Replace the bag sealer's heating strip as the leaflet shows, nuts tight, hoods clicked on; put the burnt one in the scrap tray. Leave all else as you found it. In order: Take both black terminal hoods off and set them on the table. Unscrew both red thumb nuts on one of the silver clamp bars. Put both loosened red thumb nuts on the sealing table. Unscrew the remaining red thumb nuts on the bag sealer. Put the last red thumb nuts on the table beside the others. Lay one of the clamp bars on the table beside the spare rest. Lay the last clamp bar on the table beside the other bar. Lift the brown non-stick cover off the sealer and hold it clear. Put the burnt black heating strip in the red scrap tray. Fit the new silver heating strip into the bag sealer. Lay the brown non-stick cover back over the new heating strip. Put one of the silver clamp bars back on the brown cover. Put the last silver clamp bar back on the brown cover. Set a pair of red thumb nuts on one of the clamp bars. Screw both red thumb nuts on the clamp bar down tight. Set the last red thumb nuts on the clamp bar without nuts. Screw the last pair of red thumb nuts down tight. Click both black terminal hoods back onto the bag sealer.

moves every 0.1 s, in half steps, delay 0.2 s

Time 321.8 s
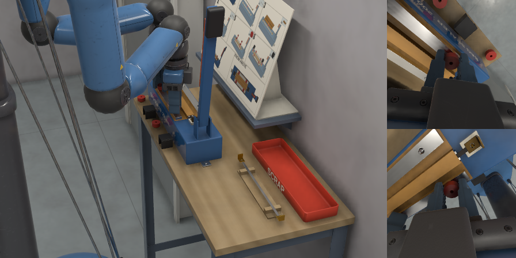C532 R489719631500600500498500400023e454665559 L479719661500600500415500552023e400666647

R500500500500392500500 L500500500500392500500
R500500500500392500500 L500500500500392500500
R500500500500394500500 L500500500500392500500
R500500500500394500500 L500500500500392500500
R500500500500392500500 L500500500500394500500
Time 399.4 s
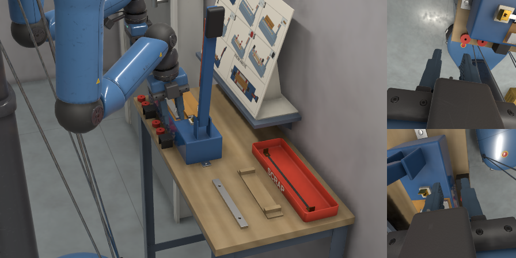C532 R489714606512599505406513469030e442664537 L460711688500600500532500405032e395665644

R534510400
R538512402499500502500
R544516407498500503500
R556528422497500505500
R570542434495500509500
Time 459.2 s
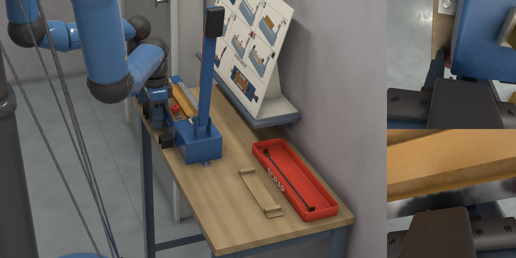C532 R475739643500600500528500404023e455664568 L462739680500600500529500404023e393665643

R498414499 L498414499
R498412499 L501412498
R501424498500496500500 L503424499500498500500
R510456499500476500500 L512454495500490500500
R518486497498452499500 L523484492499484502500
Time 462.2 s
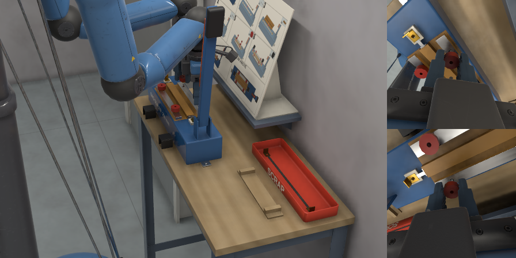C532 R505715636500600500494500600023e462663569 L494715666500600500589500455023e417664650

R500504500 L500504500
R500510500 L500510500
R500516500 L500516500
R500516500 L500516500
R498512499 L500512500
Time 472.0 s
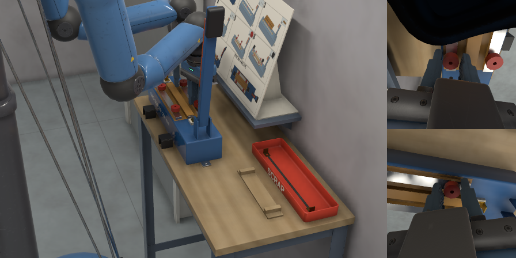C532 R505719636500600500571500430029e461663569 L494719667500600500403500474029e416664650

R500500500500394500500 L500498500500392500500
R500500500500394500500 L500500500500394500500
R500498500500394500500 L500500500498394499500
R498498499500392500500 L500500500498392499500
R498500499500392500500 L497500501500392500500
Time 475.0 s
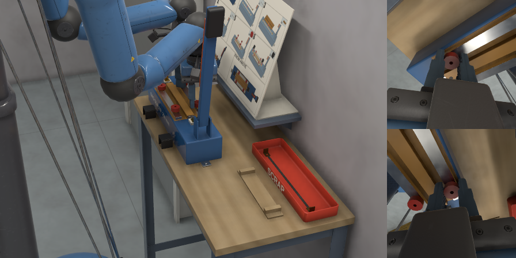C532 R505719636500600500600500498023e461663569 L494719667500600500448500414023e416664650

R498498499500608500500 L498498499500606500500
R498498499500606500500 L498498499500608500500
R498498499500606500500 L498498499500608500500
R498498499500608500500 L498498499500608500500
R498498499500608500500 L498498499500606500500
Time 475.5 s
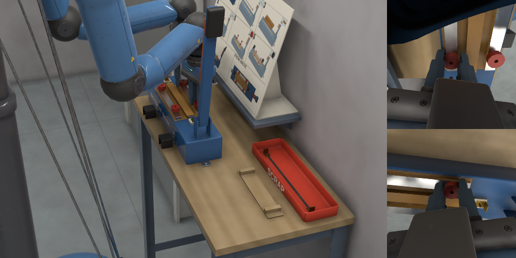C532 R505719636500600500551500414023e461663569 L494719667500600500400500499023e416664650

R498498499500606500500 L498498499500608500500
R498498499500600500510 L498498499500600500510
R500498500500562500506 L498498499500562500506
R500498500500522500500 L498498499500522500500
R498500499
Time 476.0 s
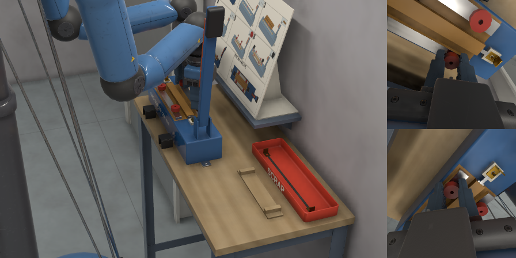C532 R505719636500600500459500409023e461663569 L494719667500600500441500581023e416664650

R498500499500492500500 L500500500500492500500
R500500500500454500500 L500500500500454500500
R500500500500414500500 L500500500500414500500
R500500500500396500500 L500500500500396500500
R500500500500394500500 L500500500500394500500
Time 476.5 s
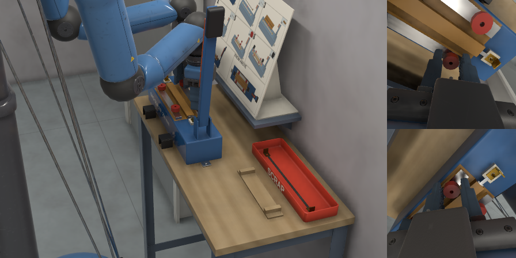C532 R505719636500600500469500405029e461663569 L494719667500600500433500574029e416664650

R500498500500392500500 L500498500500392500500
R500498500499392502500 L500498500500392500500
R500500500499394502500 L500500500500394500500
R500500500500394500500 L500500500500394500500
R498500499500392500500 L500500500500392500500
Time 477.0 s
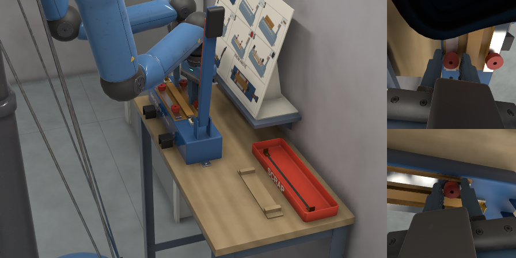C532 R505719636500600500571500430029e461663569 L494719667500600500404500474029e416664650

R498500499500392500500 L498500499500392500500
R500500500500394500500 L498500499499394502500
R500498500500394500500 L500498500500394500500
R500498500500392500500 L502498501500392500500
R500500500500392500500 L500500500500392500500
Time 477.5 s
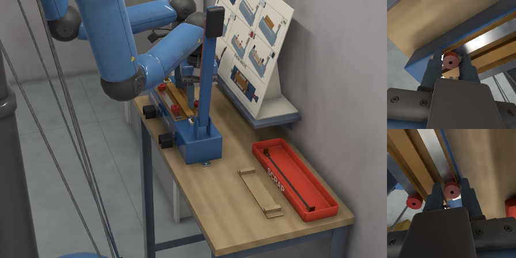C532 R505719636500600500597500523029e462663569 L494719667500600500471500404029e416664650

R500500500500392500500 L500500500500392500500
R500500500500392500500 L498500499500394500500
R500498500500394500500 L500498500500394500500
R500498500502402501500 L500498500500400500500
R500500500502438501500 L500500500500438500500
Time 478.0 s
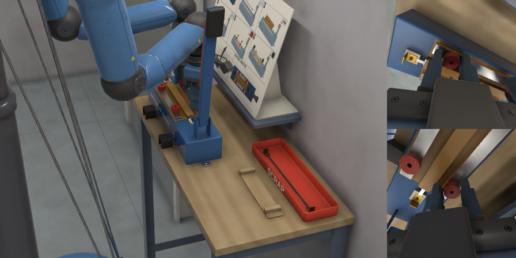C532 R505719636500600499531501595029e462663569 L494719667500600500567500425029e416664650

R498500499500478500500 L500500500500478500500
R498500499
R500500500501500498484 L500500500500500500484
L498500499
hold
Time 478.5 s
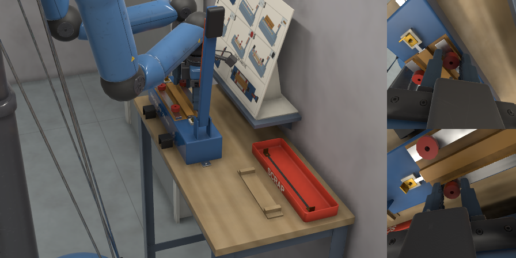C532 R505719636500600500493500600029e461663569 L494719667500600500590500456029e416664650

hold
hold
hold
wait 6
R500498500500546500500 L499500502500546500500
R500498500500590500500 L499500502500590500500
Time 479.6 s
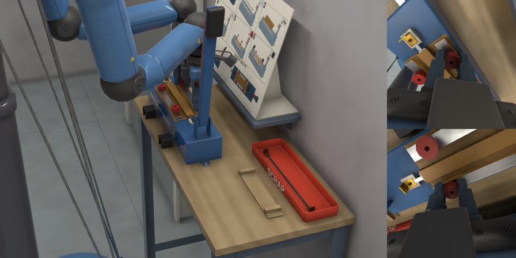C532 R505719636500600500493500600023e461663569 L494719667500600500590500456023e416664650

R500498500500606500500 L499500502500606500500
R500498500500608500500 L499500502500608500500
R500498500500608500500 L499500502500608500500
R500498500500606500500 L499500502500606500500
R500498500500606500500 L500500500500606500500
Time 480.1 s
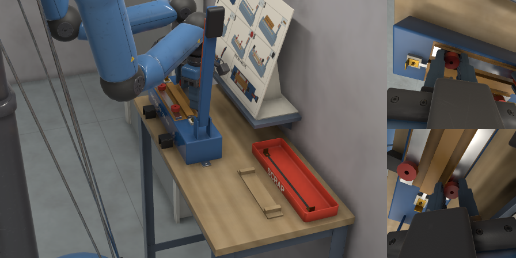C532 R505719636500600500563500578023e461663569 L494719667500600500536500407023e416664650

R500498500500608500500 L500500500500608500500
R500498500500608500500 L500500500500608500500
R498498499500608500500 L500500500500606500500
R498498499500606500500 L498500499500606500500
R498498499500606500500 L498500499500608500500
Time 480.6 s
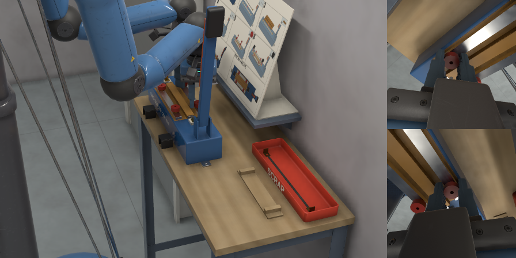C532 R505719636500600500600500498023e461663569 L494719667500600500448500415023e416664650

R498498499500608500500 L498500499500608500500
R498498499500608500500 L498500499500608500500
R498498499500606500500 L498500499500608500500
R500498500500606500500 L498500499500608500500
R500498500500608500500 L498500499500608500500
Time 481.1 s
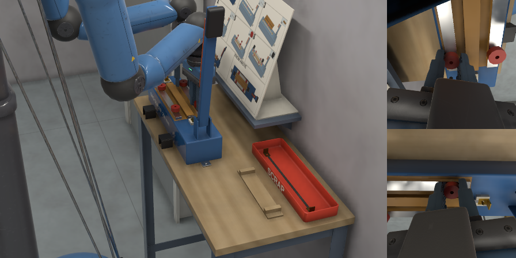C532 R505719636500600500542500409023e461663569 L494719667500600500400500510023e416664650

R500498500500600500510 L498500499500598500510
R500498500500562500506 L498500499500562500506
R498498499500522500500
hold
R498500499 L498498499
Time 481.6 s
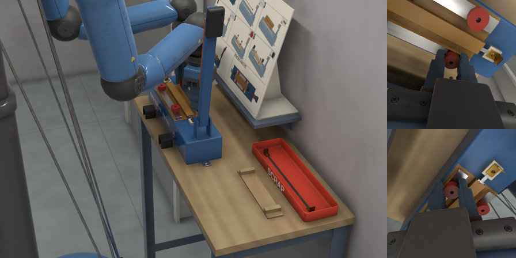C532 R505719636500600500459500409023e461663569 L495719667500600500441500581023e416664650

hold
R500500500500492500500 L500500500500492500500
R500500500500454500500 L500500500500456500500
R500500500500414500500 L500498500500416500500
R500500500500398500500 L500498500500396500500
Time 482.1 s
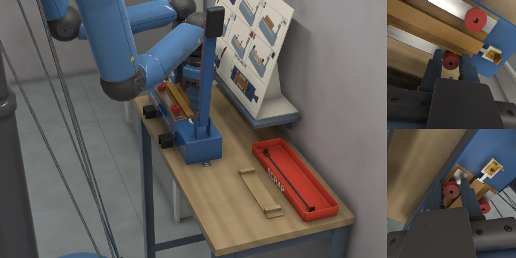C532 R505719636500600500458500409029e461663569 L494719667500600500443500582029e416664650

R500498500500394500500 L500500500500392500500
R500498500500392500500 L500500500500392500500
R500500500500392500500 L500500500500394500500
R500500500500394500500 L500500500500394500500
R500500500500394500500 L500500500500392500500
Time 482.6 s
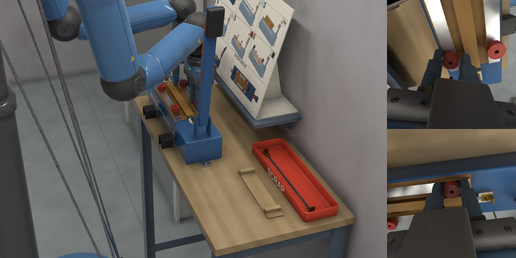C532 R505719636500600500537500407029e461663569 L494719667500600500401500514029e416664650

R500500500500392500500 L500498500500392500500
R500500500500392500500 L500498500500394500500
R498498499500394500500 L500500500500394500500
R498498499500394500500 L500500500499392502500
R500500500500392500500 L500500500500392500500
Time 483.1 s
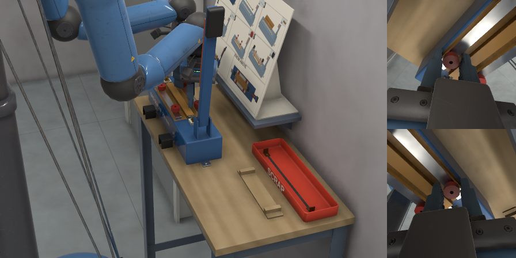C532 R505719636500600500600500494029e462663569 L494719667500600500444500417029e416664650

R500500500500392500500 L500498500500394500500
R500500500500394500500 L498500499500394500500
R500500500500394500500 L500500500500392500500
R500500500500394500500 L500500500500392500500
R500498500500400500500 L500498500500400500500
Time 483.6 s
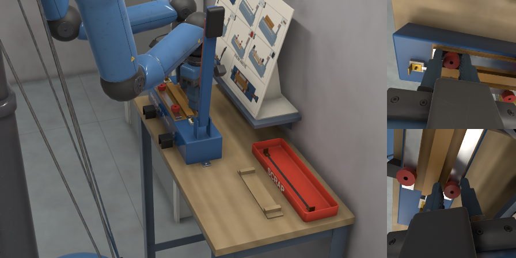C532 R505719636500600500558500581029e461663569 L494719667500600500541500409029e416664650

R500498500500438500500 L500498500500438500500
R500500500500478500500
hold
R500500500500500500484 L498500499500500500484
hold
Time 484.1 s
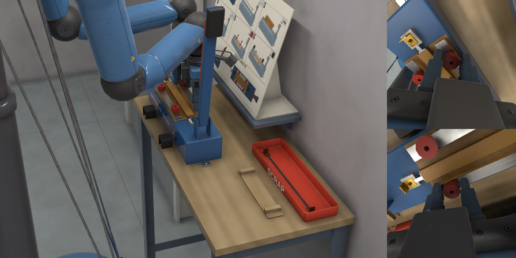C532 R505719636500600500493500600029e462663569 L494719667500600500590500456029e416664650

hold
hold
R498498499500508500500 L499500502500508500500
R498498499500546500500 L499500502500546500500
R498498499500586500500 L499500502500586500500
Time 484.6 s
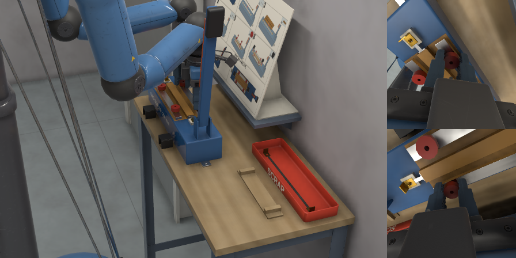C532 R505719636500600500493500600023e462663569 L494719667500600500590500456023e416664650

R498498499500604500500 L499500502500604500500
R498498499500606500500 L499500502500608500500
R500498500500606500500 L499500502500608500500
R500498500500608500500 L499500502500608500500
R500498500500608500500 L500500500500608500500
